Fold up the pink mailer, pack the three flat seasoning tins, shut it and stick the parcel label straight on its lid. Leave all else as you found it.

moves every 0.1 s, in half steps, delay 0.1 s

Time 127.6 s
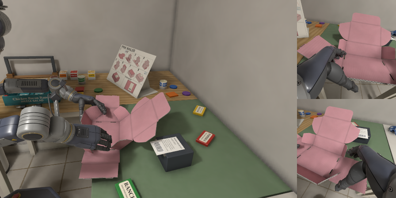C527 R452612379488585551598501521096t515488623i521606624m504606626r487606622l472603603e362600342 L436625441543569442415511449096t515512623i521395624m504394625r487394622l472398603e317594434

R428458583460506461500t500512501i500488500m500489500r500488500l500493503 L497440503
R425478580463506464500t500506500i500490500m500488500r500488500l500491503 L497442503
R420504573467508465500i500488500m500488500r500488500l500487502 L502446509507514498500
R417528570473510467500t500502498i500489500m500488500r500488500l500489500 L510448517517534496500
R432542558480508471500t500508499i500491500m500488500r500488500l500493499 L515456522526548494500
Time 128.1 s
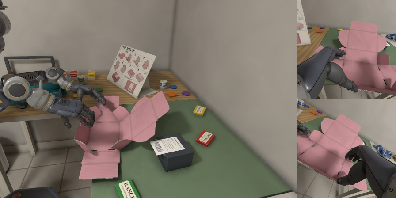C527 R435606398519596519595477519066t515504625i521583626m504587625r488586622l473585610e352599333 L436611443542570442413513453096t515512623i521395624m504394625r487394622l472398603e320595435

R459546541487506478500t500510500m500494500r500495500l500499499 L515468524529556493500
R486546523493504488500t500511500i500497500m500495500r500495500l500497500 L515476524529558493500
R508542510t500502500i500497500m500499500 L513478524531560493500
R518540502t501511498i500492498m500495499 L513478522531560493500
R521538499t500504500i500500499m500498500 L513478522531560493500
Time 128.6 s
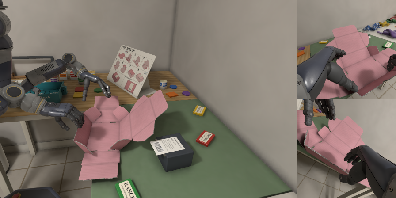C527 R426618408536593507591463518044t515515624i521573626m504575625r488575622l473576609e352599329 L439603449517583447403524506096t515512623i521395624m504394625r487394622l472398603e346600443

R521538499t500503500i500501500 L511478521531558493500
R520538501i500504501 L511480521531558493500
R512526501 L507484514522542495500
R504510499 L501492504
R499500498
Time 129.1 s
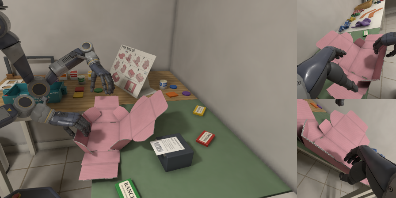C527 R432628409536593507591464518038t515520624i521573625m504573625r488574622l473576609e352599330 L442598456500594467422521559096t515512623i521395624m504394625r487394622l472398603e370595455

hold
hold
hold
Rt500505500i500495500m500495500r500495500l500496500 L505506503505516487500t500495501i500505501m500506500r500505500l500505503
L511512507509532473500t500489501i500512501m500512500r500511500l500510505
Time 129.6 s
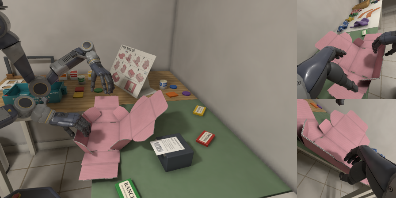C527 R432628409536593507591464518038t515520624i521573625m504573625r488574622l473576609e352599330 L442598456500594467422521559096t515512623i521395624m504394625r487394622l472398603e370595455

Ri500495500m500495500r500495500l500496500 L512514509510538469500t500487501i500513500m500512500r500511499l500510505
Rt499504500i500495500m500495500r500495500l500496500 L510516509510538469500t500487500i500511500m500512500r500510499l500511503
Ri500495500m500495500r500495500l500495500 L510516509510538467500t499488500i500511500m500512500r500511500l500511501
Rt500503500i500495500m500495500r500495500l500495500 L512516509510538467500t499488500i500512500m500512500r500513500l500513500
Rt500504500i500495500m500495500r500495500l500495500 L512516509511538470500t500488500i500511500m500512500r500512500l500505500
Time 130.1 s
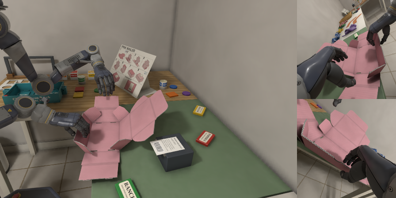C527 R432628409536593507591464518023t515527624i521565625m504565625r488565622l473569609e352599330 L446602459516595473454532583066t515494624i521413626m504413625r488410621l473415609e372594458

Rt500504500i500495500m500495500r500495500l500495500 L512514511511538470500t500490500i500505500m500510500r500511500l500505500
Rt500504500i500495500m500495500r500494500l500495500 L512514511510538469500t500498500i500505500m500505500r500505500
Rt500504500i500494500m500495500r500494500l500494500 L510514511509536471500t500498500i500504500m500503500r500504500
Rt500504500i500494500m500495500r500494500l500494500 L505508505507522481500t500498500i500502500m500501500
Rt500504500i500494500m500495500r500494500l500494500 Lt501488498i500505499m500504499
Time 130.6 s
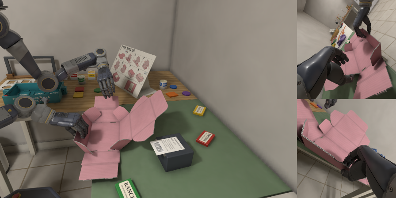C527 R432628409536593507591464518010t515532624i521557626m504557625r488557622l472560609e352599330 L450607462533590473495530595042t515483625i521426626m504426625r488425621l473424609e376591463

Rt500504500m500495500l500495500 Lt500497500i500502500m500501500
Rt500505500 Lt500501500i500499500m500499500
Rt500505498i500495498m500499499r500495500l500494500
Rt501515495i499490496m500497498 Li500499500
R488500497500498500500t503524489i499485493m500494496 L498500500
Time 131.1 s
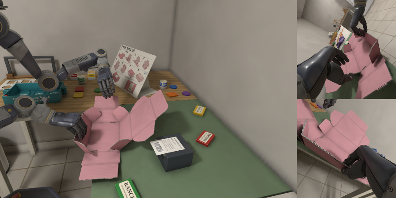C527 R432628409536593507591464518001t515536625i521552626m504551626r487550622l472552610e352599330 L451607462535590473499529596037t515479624i521427625m504427625r488426621l473424609e377590463

R479498493500496500500t503527488i498484493m500494496r501495497
R475498492500494500500t503527488i496484493m500494497
R473498493500494500500r501495497 L499498498
R475498494500494500500
R477500494500494500500t501528487i494484492m501496498
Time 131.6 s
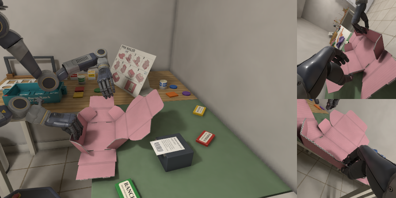C527 R427628408535593509591464522000t517537624i525550625m504549624r487548622l472549610e349598327 L451607462535590473499529596038t515479624i521427625m504426625r488426621l473424609e377590463

R485500494
hold
hold
hold
hold
